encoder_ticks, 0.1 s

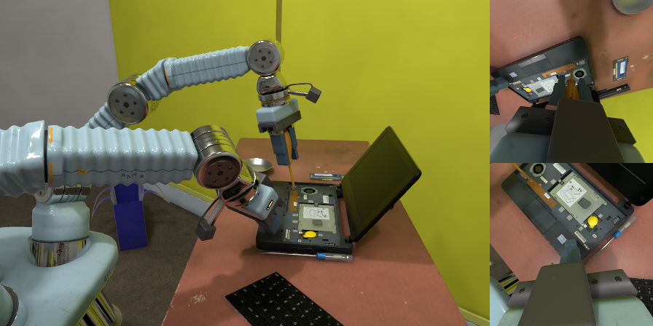R joints 9 32 33 82 -16 46 -33, 637 -53 40, 36 50 -78, 81 -58 1, 0. L joints -29 47 -36 39 6 88 152, 661 136 104, 22 -3 -97, 53 84 10, 25. Torso joints 246. Camera 666 -682 415, -11 92 -37, 99 12 -1
2146,2415,2422,2980,1864,2576,1667,0,1712,2583,1640,2490,2118,3051,3772,25,246

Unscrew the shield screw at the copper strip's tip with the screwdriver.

2146,2417,2422,2980,1864,2577,1667,0,1717,2591,1638,2472,2123,3063,3795,0,246
